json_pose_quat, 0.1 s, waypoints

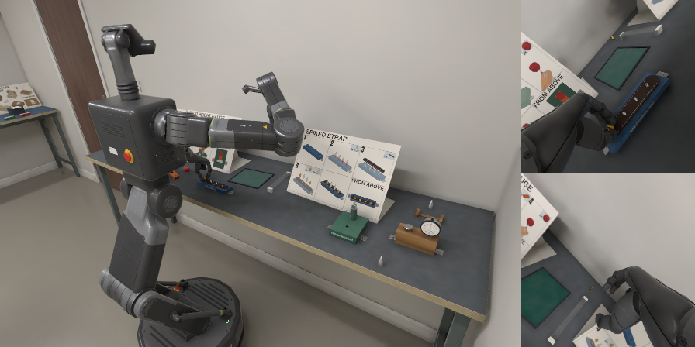R 482 -249 301, 1 0 -100, 97 26 1, 47, tips 15 16 125, 24 78 125, 7 78 125, -10 41 66, -22 40 59. L 298 60 41, 0 0 -100, -94 33 0, 6, tips 15 -35 124, 24 -57 125, 6 -57 125, -10 -43 56, -22 -42 51. Base. Camera -546 -959 699, 70 55 -45, 59 -80 -7
{"right": {"position": [0.482, -0.249, 0.301], "rotation": [0.002, 0.609, 0.793, 0.004], "gripper": 0.047, "thumb": [0.015, 0.016, 0.125], "index": [0.024, 0.078, 0.125], "middle": [0.007, 0.078, 0.125], "ring": [-0.010, 0.041, 0.066], "little": [-0.022, 0.040, 0.059]}, "left": {"position": [0.298, 0.060, 0.041], "rotation": [0.001, -0.580, 0.815, 0.001], "gripper": 0.006, "thumb": [0.015, -0.035, 0.124], "index": [0.024, -0.057, 0.125], "middle": [0.006, -0.057, 0.125], "ring": [-0.010, -0.043, 0.056], "little": [-0.022, -0.042, 0.051]}, "base": [0.000, 0.000, 0.000]}

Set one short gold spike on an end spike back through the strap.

{"right": {"position": [0.483, -0.248, 0.301], "little": [-0.021, 0.040, 0.059]}, "left": {"position": [0.298, 0.061, 0.041], "rotation": [0.001, -0.449, 0.893, 0.001], "gripper": 0.000, "thumb": [0.016, -0.044, 0.122], "index": [0.023, -0.053, 0.124], "middle": [0.006, -0.053, 0.123], "ring": [-0.010, -0.042, 0.057], "little": [-0.021, -0.041, 0.052]}}
